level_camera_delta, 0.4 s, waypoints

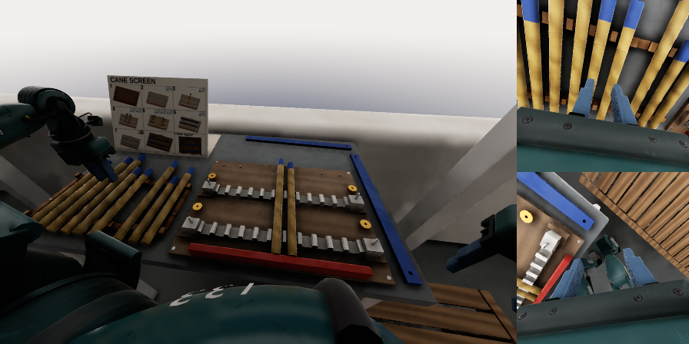R 335 289 78, -1 100 0, 69 1 -72, 61. L -434 341 358, 0 100 -1, 99 -1 -12, 27. Base. Head 22 42. Camera 426, 0 67 74, 100 0 0

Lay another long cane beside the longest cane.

R500500500 L448510507500500501500 B500500500
